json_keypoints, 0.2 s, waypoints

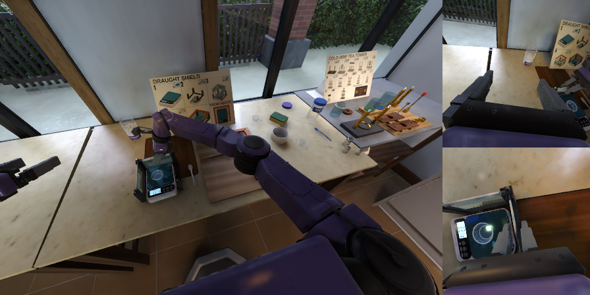R 587 149 63, -2 42 -91, 100 4 0, 23. L 523 442 230, 88 -19 -42, -21 -98 0, 94. Base. Head -16 49. Camera 125 -21 594, 63 -18 -75, -28 -96 0
{"right": {"points": [589.0, 97.6, 171.8, 565.3, 147.8, 63.2, 608.3, 149.3, 63.1]}, "left": {"points": [417.1, 464.8, 281.1, 511.2, 385.8, 230.6, 535.4, 497.2, 230.1]}, "base": [0.0, 0.0, 0.000], "head": [-0.279, 0.855]}

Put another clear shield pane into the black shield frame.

{"right": {"points": [588.8, 96.9, 173.5, 565.2, 147.1, 64.9, 608.2, 148.6, 64.8]}, "left": {"points": [417.1, 464.7, 281.1, 511.2, 385.7, 230.6, 535.4, 497.1, 230.1]}, "head": [-0.277, 0.853]}
